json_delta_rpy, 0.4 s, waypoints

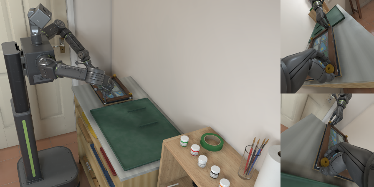R 443 -151 896, 0 -1 -100, 27 96 -1, 30, tips 13 18 105, 20 60 105, 5 60 106, -8 34 52, -18 33 47. L 442 158 897, 0 0 -100, -42 91 1, 30, tips 12 -18 104, 20 -61 106, 5 -60 105, -8 -34 55, -18 -34 49. Base. Camera -143 -1773 2000, 40 75 -52, 90 -44 6

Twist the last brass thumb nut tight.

{"right": {"position": {"x": -1.6, "y": -0.4, "z": 0.6}, "rotation": {"roll": 0.2, "pitch": 0.0, "yaw": 38.8}, "grip": 0.36, "thumb": {"thumb_x": -0.1, "thumb_y": 1.0, "thumb_z": -0.3}, "index": {"index_x": 0.0, "index_y": 0.1, "index_z": 0.0}, "middle": {"middle_x": 0.0, "middle_y": 1.0, "middle_z": 0.0}, "ring": {"ring_x": 0.0, "ring_y": 0.3, "ring_z": 2.9}, "little": {"little_x": -0.2, "little_y": 0.3, "little_z": 2.2}}, "left": {"position": {"x": 0.0, "y": -0.1, "z": 0.2}, "rotation": {"roll": 0.1, "pitch": 0.1, "yaw": 37.2}, "thumb": {"thumb_x": 0.1, "thumb_y": 0.1, "thumb_z": 0.0}, "index": {"index_x": -0.1, "index_y": 0.1, "index_z": 0.1}, "middle": {"middle_x": -0.5, "middle_y": 0.2, "middle_z": 0.0}, "ring": {"ring_x": 0.0, "ring_y": 0.0, "ring_z": -0.1}, "little": {"little_x": 0.1, "little_y": -0.2, "little_z": -0.2}}, "base": {"forward": 0.1, "left": 0.7, "turn_left": 0.0}}
